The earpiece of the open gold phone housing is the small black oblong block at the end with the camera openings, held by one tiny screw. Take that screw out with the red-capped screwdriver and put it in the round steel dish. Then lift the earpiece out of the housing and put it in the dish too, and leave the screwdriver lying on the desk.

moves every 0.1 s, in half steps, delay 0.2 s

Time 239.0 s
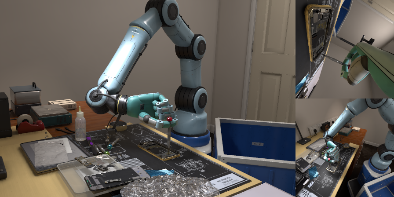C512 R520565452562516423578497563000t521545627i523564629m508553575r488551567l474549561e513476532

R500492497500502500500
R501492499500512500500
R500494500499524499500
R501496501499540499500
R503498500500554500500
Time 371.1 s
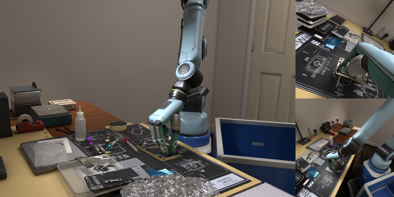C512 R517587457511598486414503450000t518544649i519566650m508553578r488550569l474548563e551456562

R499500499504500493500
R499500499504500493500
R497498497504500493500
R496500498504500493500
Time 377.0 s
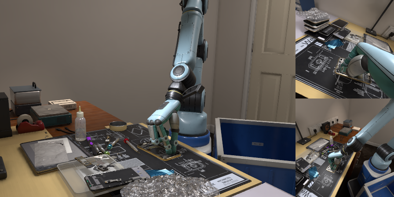C512 R518587458517595476417501444000t518545648i520559649m508552587r488548577l475547570e552460570

Rt500512497i501492497m500500496r500500497l500500497
Rm500500496r500500497l500500497
Rm500500496r500501497l500501497
Rm500500496r500501497l501501497
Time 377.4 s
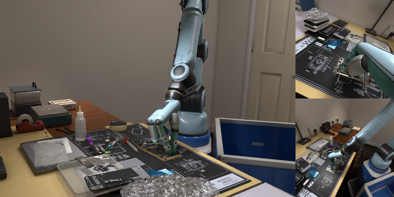C512 R518587458517595476417501444000t518546648i520560649m508552581r489548573l475547566e552460570

Rm500500497r500501497l500501497
Rm500501497r499501497
Rl500501498
Rr499502499l500501499
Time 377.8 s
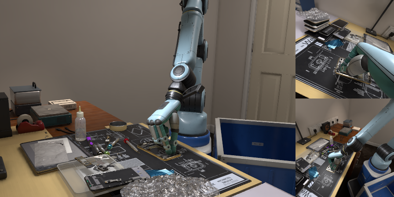C512 R518587458517595476417501444000t518547648i520560649m508552576r489549569l475548562e552460570

Rr500502499
R500500500
R500498500t502521492i504481492m500500502r500500501l501500501
R499496499t503530488i505473487
R500494497506500503500t503524490i504478490m500500503r500499502l501499502
R499492493515500505500t502510496i502492496m500499506r500499502l501497503
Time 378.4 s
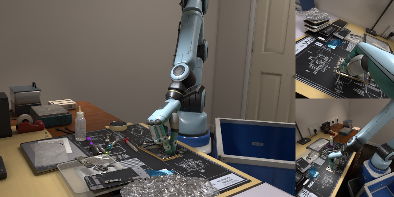C512 R518587458517595476417501444000t517548648i520560649m508553576r488551568l474549561e552460570

R500494492524500508500t501497499i499507500m500498509r500498508l500499505
R500498489528500507500t500494500i498508500m500499509r500499505l500499504
R502502493521500505500t500495501
R502502496513500502500r500500502l500500502
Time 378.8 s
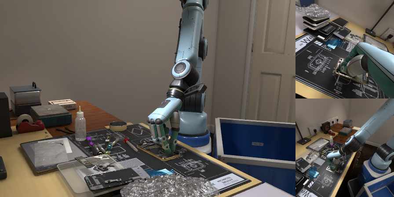C512 R518586458514598485417503444000t518548647i520564649m508551585r488548574l474547566e551456566

Rr500499503l500500502
Rr500500502
Rr500500502l501500502
hold
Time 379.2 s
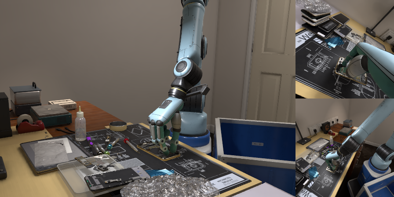C512 R518586457513599492417506445000t518543648i519568649m508552588r488548577l474547569e550454560

hold
Rl500500501
R499500499
R497500497
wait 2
R500502500
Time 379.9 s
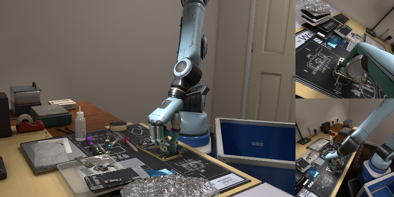C512 R518586457513599492417506445000t518543648i519568649m508552588r488548578l474547571e550454559

hold
hold
R500502500
hold
